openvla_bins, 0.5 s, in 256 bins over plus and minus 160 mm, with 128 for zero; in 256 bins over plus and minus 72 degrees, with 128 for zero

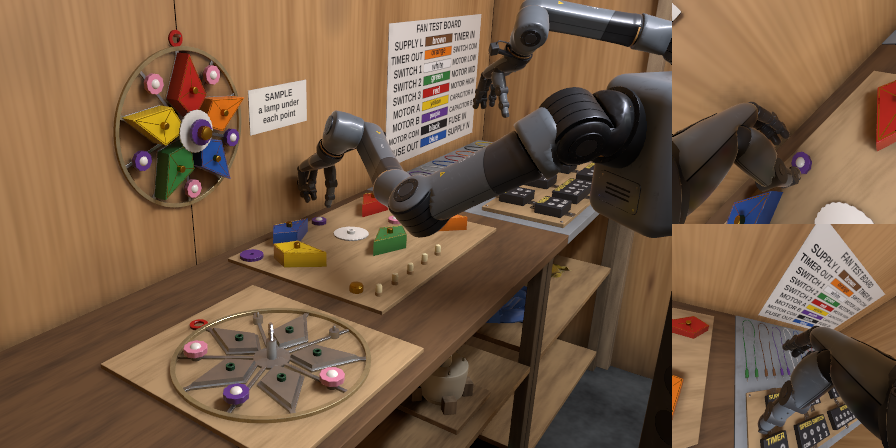R 383 -285 1572, 0 93 36, -30 -34 89, 96, tips 17 -13 122, 29 106 123, 6 107 125, -18 107 121. L -42 -63 1581, 0 93 36, 66 27 -70, 47, tips 17 -15 123, 26 -78 125, 6 -78 125, -13 -40 66. Base. Camera 586, 0 -93 -36

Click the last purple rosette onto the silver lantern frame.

128 128 128 128 128 128 255 128 128 128 128 128 128 128 128 128 128 128 128 128 160 140 128 128 128 114 127 125 129 128 130 128 128 130 128 128 128 128 128 128 128
